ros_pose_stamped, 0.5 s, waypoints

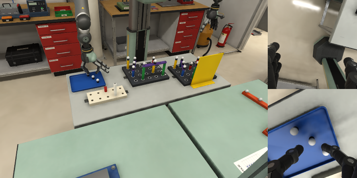R 348 -657 910, 4 5 -100, 50 87 6, 36, tips 0 -28 144, 23 103 129, 0 26 147, -23 103 129. L 414 316 1053, 0 0 -100, 0 -100 0, 126, tips 0 76 145, 23 -74 147, 0 -74 147, -23 -74 147. Base. Camera 1234 -916 1540, -63 42 -65, 52 85 4
right_pose: {position: {x: 0.3481, y: -0.6569, z: 0.9101}, orientation: {x: 0.258, y: 0.966, z: 0.030, w: 0.012}}
right_gripper: {position: 0.0359}
right_thumb: {thumb_x: 0.0000, thumb_y: -0.0275, thumb_z: 0.1444}
right_index: {index_x: 0.0230, index_y: 0.1026, index_z: 0.1292}
right_middle: {middle_x: 0.0000, middle_y: 0.0261, middle_z: 0.1470}
right_ring: {ring_x: -0.0230, ring_y: 0.1031, ring_z: 0.1286}
left_pose: {position: {x: 0.4138, y: 0.3162, z: 1.0528}, orientation: {x: 1.000, y: 0.000, z: -0.001, w: 0.000}}
left_gripper: {position: 0.1261}
left_thumb: {thumb_x: 0.0000, thumb_y: 0.0757, thumb_z: 0.1449}
left_index: {index_x: 0.0230, index_y: -0.0740, index_z: 0.1466}
left_middle: {middle_x: 0.0000, middle_y: -0.0740, middle_z: 0.1466}
left_ring: {ring_x: -0.0230, ring_y: -0.0740, ring_z: 0.1466}
base: {forward: 0.0000, left: 0.0000, turn_left: 0.000}

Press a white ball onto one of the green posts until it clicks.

right_pose: {position: {x: 0.3464, y: -0.6609, z: 0.9048}, orientation: {x: 0.259, y: 0.965, z: 0.028, w: 0.013}}
right_gripper: {position: 0.0365}
right_thumb: {thumb_x: 0.0000, thumb_y: -0.0285, thumb_z: 0.1442}
right_index: {index_x: 0.0230, index_y: 0.1026, index_z: 0.1293}
right_middle: {middle_x: 0.0000, middle_y: 0.0250, middle_z: 0.1461}
right_ring: {ring_x: -0.0230, ring_y: 0.1033, ring_z: 0.1281}
left_pose: {position: {x: 0.4138, y: 0.3171, z: 1.0524}, orientation: {x: 1.000, y: 0.000, z: -0.001, w: 0.000}}
base: {forward: 0.0000, left: -0.0001, turn_left: 0.000}
